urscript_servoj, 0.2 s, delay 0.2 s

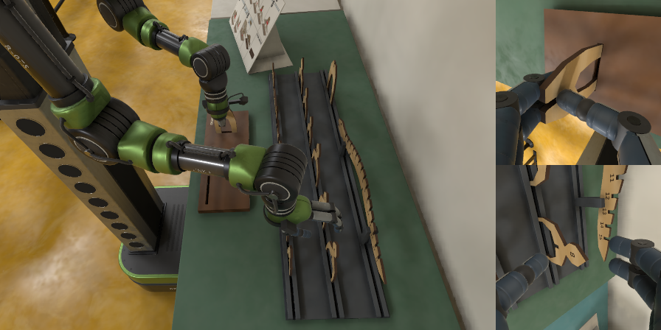R joints 19 5 91 0 -96 -20, 565 -356 167, 64 1 -77, 77 1 64, 57, tips 0 -38 145, 12 37 146, -12 37 146. L joints -39 -10 99 10 -81 129, 323 65 103, -1 46 -89, 1 -89 -46, 0, tips 0 -10 135, 12 -23 150, -12 -23 150. Torso joints 817. Base. Camera 451 -653 810, -6 59 -80, 100 0 -7
servoj([0.3300, 0.0942, 1.5873, -0.0015, -1.6817, -0.3408]) # right
rq_move(140) # right
set_thumb([0.000, -0.038, 0.145]) # right
set_index([0.012, 0.037, 0.146]) # right
set_middle([-0.012, 0.037, 0.146]) # right
servoj([-0.6805, -0.1811, 1.7341, 0.1682, -1.4123, 2.2498]) # left
rq_move(255) # left
set_thumb([0.000, -0.010, 0.135]) # left
set_index([0.012, -0.023, 0.150]) # left
set_middle([-0.012, -0.023, 0.150]) # left
set_torso([0.817])
set_base([0.000, 0.000, 0.0000])

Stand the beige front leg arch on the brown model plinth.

servoj([0.3296, 0.0934, 1.5886, -0.0018, -1.6822, -0.3404]) # right
rq_move(139) # right
servoj([-0.6811, -0.1817, 1.7340, 0.1680, -1.4114, 2.2500]) # left
rq_move(212) # left
set_thumb([0.000, 0.006, 0.145]) # left
set_index([0.012, -0.035, 0.150]) # left
set_middle([-0.012, -0.035, 0.150]) # left
set_base([0.000, 0.000, -0.0001])
